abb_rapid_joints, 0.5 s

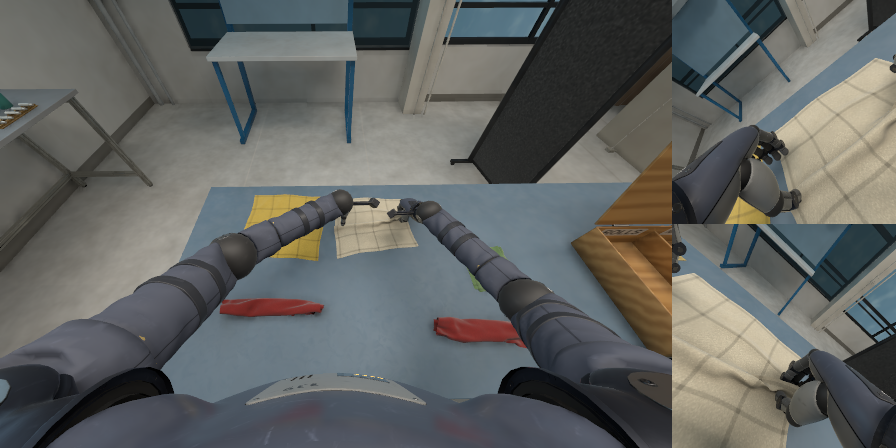R joints 34 28 -45 65 23 -40 31, 652 -256 13, 8 0 -100, 100 3 8, 2, tips 16 44 120, 21 59 123, 4 62 124, -13 61 122, -28 63 109. L joints 51 0 -72 52 16 -58 64, 643 -25 45, 0 0 -100, -100 -2 0, 51, tips 15 -14 124, 21 -80 126, 4 -80 126, -13 -80 122, -28 -82 109. Torso joints 833. Base. Head 0 54. Camera 123 0 715, 58 0 -81, 0 -100 0
T_ROB_R: MoveAbsJ [34.0,28.5,-44.7,64.8,23.1,-40.4,30.7], vmax, fine, tool0;
T_ROB_R: g_MoveTo 1.8;
T_ROB_R: Set_thumb [16.3,43.6,120.3];
T_ROB_R: Set_index [20.6,58.6,123.5];
T_ROB_R: Set_middle [4.2,62.2,124.1];
T_ROB_R: Set_ring [-12.7,61.0,121.8];
T_ROB_R: Set_little [-27.7,63.0,109.1];
T_ROB_L: MoveAbsJ [51.3,0.3,-71.8,52.4,15.9,-58.4,63.7], vmax, fine, tool0;
T_ROB_L: g_MoveTo 51.2;
T_ROB_L: Set_thumb [14.7,-13.7,124.4];
T_ROB_L: Set_index [21.3,-79.8,125.8];
T_ROB_L: Set_middle [4.1,-80.0,125.7];
T_ROB_L: Set_ring [-12.6,-80.4,121.8];
T_ROB_L: Set_little [-27.6,-82.4,109.2];
Set_torso [833.4];
Set_base [0.0,0.0,0.0];
Set_head [0.0,54.3];

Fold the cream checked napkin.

T_ROB_R: MoveAbsJ [34.1,29.0,-44.5,66.1,23.3,-41.5,30.8], vmax, fine, tool0;
T_ROB_R: g_MoveTo 0.0;
T_ROB_R: Set_thumb [16.3,48.8,119.1];
T_ROB_R: Set_index [20.8,53.8,123.2];
T_ROB_R: Set_middle [4.1,58.1,123.2];
T_ROB_R: Set_ring [-12.7,56.3,121.8];
T_ROB_R: Set_little [-27.7,59.3,109.1];
T_ROB_L: g_MoveTo 50.9;
T_ROB_L: Set_thumb [14.8,-13.8,124.4];
T_ROB_L: Set_middle [4.1,-80.1,125.7];
T_ROB_L: Set_ring [-12.6,-80.6,121.8];
T_ROB_L: Set_little [-27.6,-82.0,109.2];
Set_base [0.1,0.0,0.0];
Set_head [-0.1,54.3];
